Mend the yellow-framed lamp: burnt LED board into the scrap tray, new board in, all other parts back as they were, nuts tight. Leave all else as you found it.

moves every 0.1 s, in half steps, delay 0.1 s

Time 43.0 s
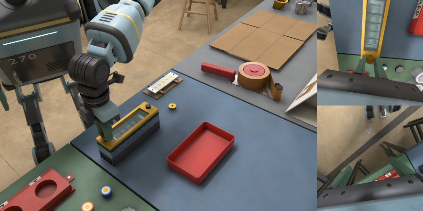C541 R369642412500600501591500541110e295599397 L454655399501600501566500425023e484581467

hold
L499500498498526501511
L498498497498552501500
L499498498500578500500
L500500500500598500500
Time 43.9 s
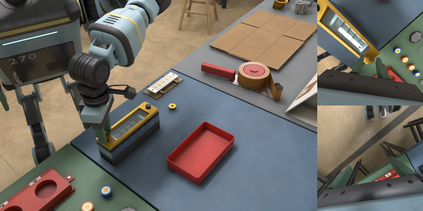C541 R369642412500600501591500541110e295599397 L454655399500600500474500403034e488587467

L500500500502610499500
L500500500500608500500
L500500500500608500500
L500502500500610500500e504512499
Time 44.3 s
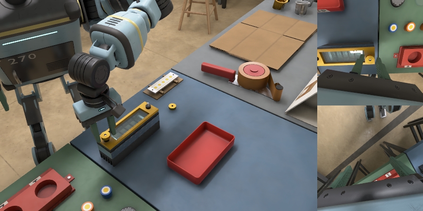C541 R369642412500600501591500541110e295599397 L454655399500600500416500445034e490590467

L500500500500610500500
L500500500500610500500
L500500500500610500500
L502500499500608500500
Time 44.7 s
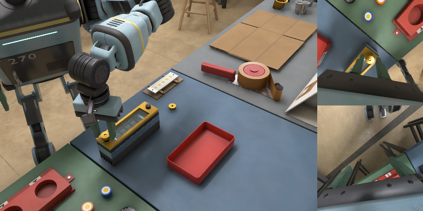C541 R369642412500600501591500541110e295599397 L454655399500600500403500526034e491594467

L500500500500608500500e503508501
L500500500499610498500
L500500500499610498500
L500500500500610500500
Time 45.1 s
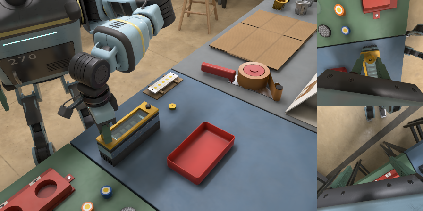C541 R369642412500600501591500541110e295599397 L454655399500600500464500593034e492596466

L500500500502610499500e501510497
L500500500502610499500
L498502501500610500500
L500502500500610500500e502508499
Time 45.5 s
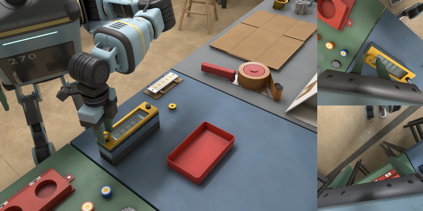C541 R369642412500600500591500541110e295599397 L454655399500600500545500589034e492599466

L500500500500608500500
L500500500500608500500
L500500500500610500500
L500500500501604497486e497504499
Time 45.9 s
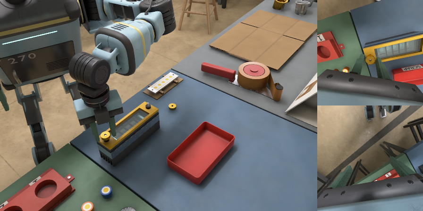C541 R369642412500600501591500541110e295599397 L454655399500600500596501527034e493601466

L500500500499576498500
L500500500500538500500
L500498500500494500500
L500498500500458500500
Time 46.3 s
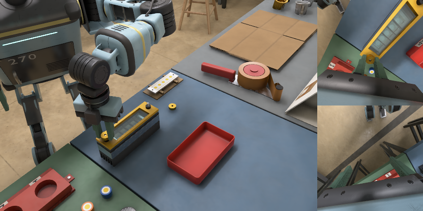C541 R369642412500600501591500541110e295599397 L454655399500600500596500471023e493602466

L500498500500424500495
L500498500500400500500e498488501
L500498500500392500500
L500498500498392501500
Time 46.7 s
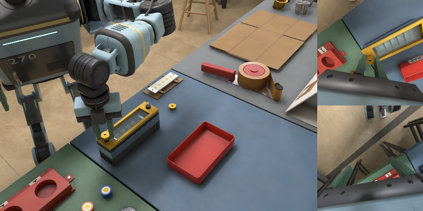C541 R369642412500600501591500541110e295598397 L454655399500600500599500512023e492601466

L500498500498392501500e501490504
L500498500499390503500
L500498500498390501500
L500498500500390500500e498484504
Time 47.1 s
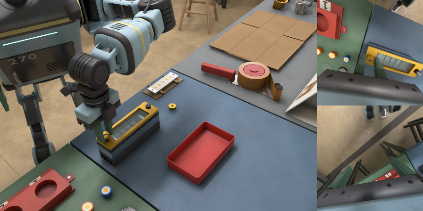C541 R369643412500600501591500541110e295599397 L454655399500600500549500587023e492599466

L500498500500390500500
L500498500498390501500
L500498500498390501500
L500496500500390500500e496486501
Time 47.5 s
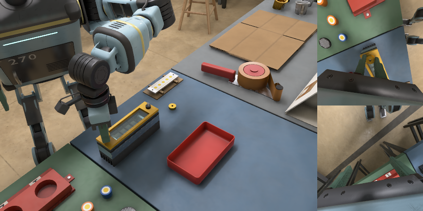C541 R369642412500600501591500541110e295599397 L454655399500600500478500598023e492597466

L500496500500390500500
L500496500500392500500e495480503
L500496500498390501500
L500496500498390501500
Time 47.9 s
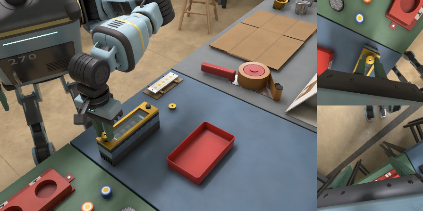C541 R369642412500600501591500541110e295599397 L454655399500600500408500540023e491594467

L500496500500390500500
L500496500500390500500e493484500
L500496500500390500500
L500496500498390501500e492476503
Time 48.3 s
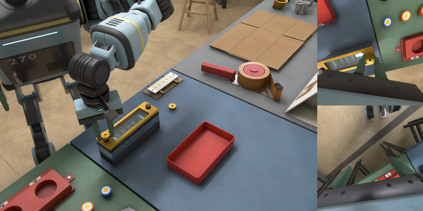C541 R369642412500600501591500541110e295599397 L454655399500600500409500458023e490591467

L500496500498392501500
L500496500498392501500
L498496501500390500500
L498496501501390502500
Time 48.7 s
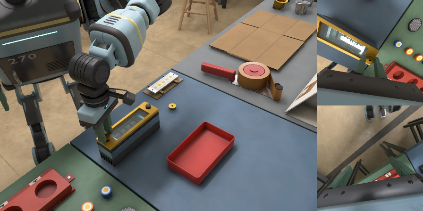C541 R369642412500600501591500541110e295599397 L454655399500600500470500405023e488587467

L498496501499390503500e488478501
L500496500498396501500
L500496500500424500500
L499496498500458500500
